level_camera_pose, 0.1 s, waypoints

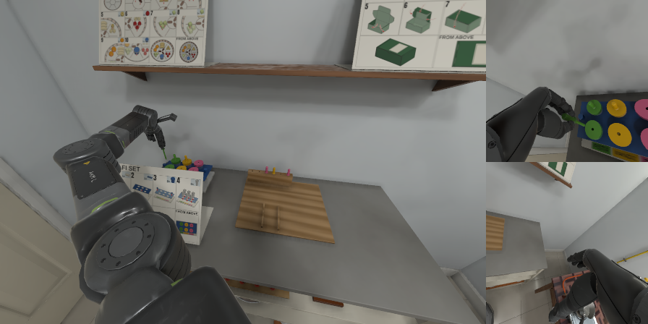R 428 74 -40, 0 100 0, 77 0 64, 96, tips 15 -12 123, 21 106 124, 4 106 125, -13 107 122, -28 104 102. L -416 416 727, -2 100 2, 42 3 -91, 5, tips 14 -37 125, 25 -56 126, 6 -57 125, -10 -41 64, -21 -40 58. Base. Head 50 35. Camera 661, 0 58 81, 100 0 0
R607518240500600500577500564096t500500500i500500500m500500500r500500500l500500500 L396604432498600502542503409005t500500500i500500500m500500500r500500500l500500500 B500500500 E500500

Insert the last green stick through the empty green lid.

L397612431499600500541500409000t501494499i499505498m500502499 E496496
